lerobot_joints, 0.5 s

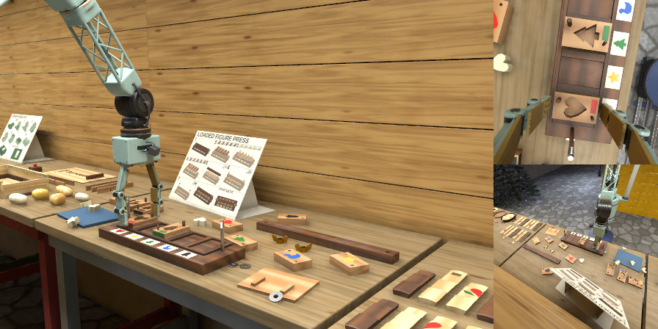R joints -10 45 99 0 36 99, 823 137 906, 0 0 -100, -100 -2 0, 106. Torso joints 145. Base. Camera -4 -1063 1306, 73 66 -17, 67 -74 -1
{"j1.pos": -9.8, "j2.pos": 45.2, "j3.pos": 99.0, "j4.pos": -0.1, "j5.pos": 35.9, "j6.pos": 98.7, "grip.pos": 60, "t1.pos": 145.5, "forward.pos": 0.0, "left.pos": 0.0, "turn_left.pos": 0.0}

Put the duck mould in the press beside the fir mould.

{"j1.pos": -12.6, "j2.pos": 42.7, "j3.pos": 91.7, "j4.pos": -0.1, "j5.pos": 45.5, "j6.pos": 101.9, "grip.pos": 60, "t1.pos": 145.5, "forward.pos": 0.0, "left.pos": 0.0, "turn_left.pos": 0.0}
